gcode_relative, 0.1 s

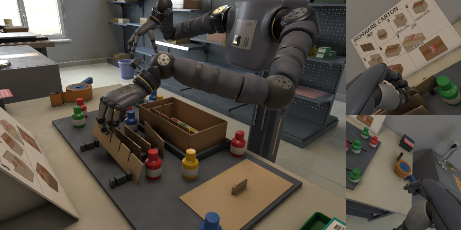R 473 -246 191, 0 0 -100, 100 0 0, 96, tips 15 -12 123, 21 106 124, 4 106 125, -13 107 122, -28 104 102. L 737 258 86, 31 -1 -95, -91 -28 -30, 0, tips 15 -40 124, 23 -53 125, 6 -53 126, -9 -40 65, -21 -39 59. Base. Camera 824 847 386, -38 -83 -41, -91 41 3

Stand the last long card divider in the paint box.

T2 G91 G1 X1.4 Y0.3 Z13.7 A0.4 B1.9 C-0.3 S0.1
T2 M100 (thumb) 0.0 -2.4 -1.2
T2 M100 (index) -0.1 1.0 -0.2
T2 M100 (middle) -0.1 1.4 -0.8
